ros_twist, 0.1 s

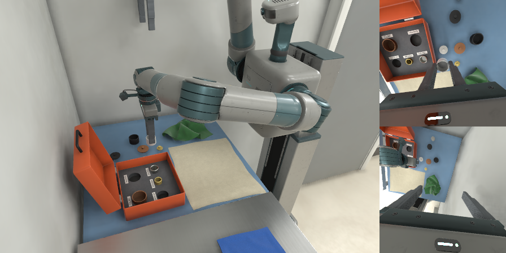R 503 -279 513, 0 0 -100, 9 -100 0, 128. L 561 -32 130, 0 0 -100, 0 -100 0, 39. Base. Camera 673 789 749, -26 -78 -57, -95 31 2

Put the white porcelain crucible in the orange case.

right_twist: {linear: {x: 0.000, y: 0.000, z: 0.000}, angular: {x: 0.00, y: 0.00, z: 0.00}}
right_gripper: {position: 0.128}
left_twist: {linear: {x: 0.006, y: 0.217, z: 0.003}, angular: {x: 0.00, y: 0.00, z: 0.00}}
left_gripper: {position: 0.035}
cmd_vel: {linear: {x: 0.000, y: 0.000}, angular: {z: 0.00}}
